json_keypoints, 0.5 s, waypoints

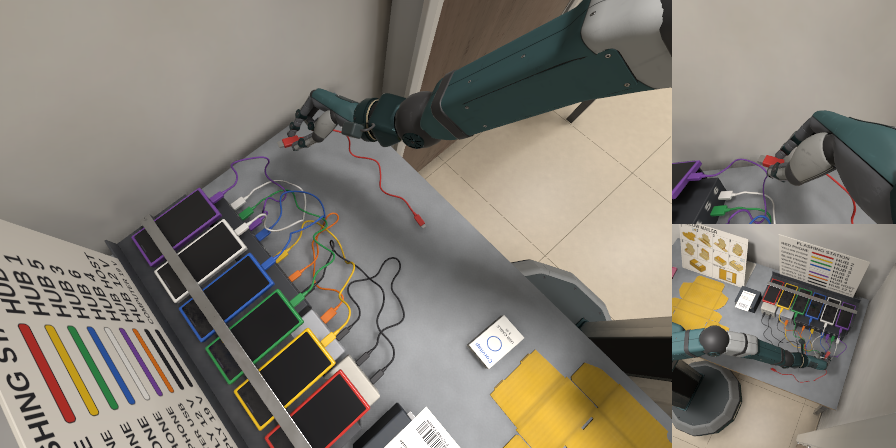R 740 358 173, 28 71 -64, 94 -34 3, 4, tips 16 33 126, 16 59 127, 7 45 65. Base. Camera 415 501 719, 27 -16 -95, -64 -77 -5
{"arm": {"points": [707.0, 272.6, 250.6, 728.9, 362.2, 173.0, 751.5, 354.2, 173.7], "thumb": [15.9, 32.6, 125.7], "index": [16.0, 58.6, 126.8], "middle": [6.5, 44.6, 65.2]}, "base": [0.0, 0.0, 0.000]}

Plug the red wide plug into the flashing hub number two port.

{"arm": {"points": [694.8, 292.2, 214.8, 718.3, 381.4, 137.4, 737.2, 374.7, 138.0], "thumb": [16.5, 43.4, 122.8], "index": [17.6, 47.2, 123.5], "middle": [6.5, 44.6, 65.7]}, "base": [0.9, 0.0, 0.000]}
